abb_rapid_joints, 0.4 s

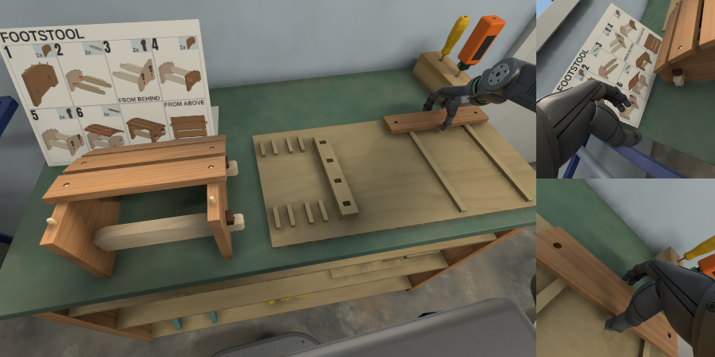R joints 89 68 -111 53 117 -36 -22, 579 -593 784, 0 0 -100, 100 -6 0, 68, tips 12 -1 105, 20 80 106, 5 80 105, -8 34 55, -18 33 50. L joints 102 71 -96 74 118 -69 -46, 559 416 950, 0 0 -100, -71 71 0, 42, tips 12 -12 104, 20 -67 105, 6 -67 105, -8 -34 55, -18 -33 50. Torso joints 609. Base. Head -13 53. Camera 137 -28 1270, 57 -13 -81, -22 -97 -1
T_ROB_R: MoveAbsJ [88.6,67.5,-111.3,52.9,117.1,-35.7,-21.9], vmax, fine, tool0;
T_ROB_R: g_MoveTo 68.1;
T_ROB_R: Set_thumb [12.2,-1.0,104.6];
T_ROB_R: Set_index [19.9,79.6,105.7];
T_ROB_R: Set_middle [5.4,79.7,105.1];
T_ROB_R: Set_ring [-8.1,33.7,55.2];
T_ROB_R: Set_little [-17.9,32.8,50.2];
T_ROB_L: MoveAbsJ [102.0,70.7,-95.6,73.7,118.3,-68.8,-45.6], vmax, fine, tool0;
T_ROB_L: g_MoveTo 42.5;
T_ROB_L: Set_thumb [12.4,-11.7,104.2];
T_ROB_L: Set_index [20.5,-66.7,105.1];
T_ROB_L: Set_middle [5.7,-66.8,104.9];
T_ROB_L: Set_ring [-8.0,-34.1,55.3];
T_ROB_L: Set_little [-18.1,-33.1,49.7];
Set_torso [608.9];
Set_base [0.0,0.0,0.0];
Set_head [-12.8,53.3];

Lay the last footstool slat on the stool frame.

T_ROB_R: MoveAbsJ [88.3,67.3,-111.2,52.5,117.4,-35.6,-22.2], vmax, fine, tool0;
T_ROB_R: g_MoveTo 53.9;
T_ROB_R: Set_thumb [12.4,6.3,104.7];
T_ROB_R: Set_index [19.9,73.4,105.7];
T_ROB_R: Set_middle [5.3,70.6,105.1];
T_ROB_R: Set_ring [-8.2,34.0,55.0];
T_ROB_R: Set_little [-17.5,32.6,49.7];
T_ROB_L: g_MoveTo 42.6;
T_ROB_L: Set_thumb [12.5,-11.5,104.5];
T_ROB_L: Set_middle [5.7,-66.9,104.9];
T_ROB_L: Set_ring [-8.0,-34.3,55.4];
T_ROB_L: Set_little [-17.4,-33.4,49.1];
Set_base [0.1,0.0,0.0];
Set_head [-12.7,53.2];
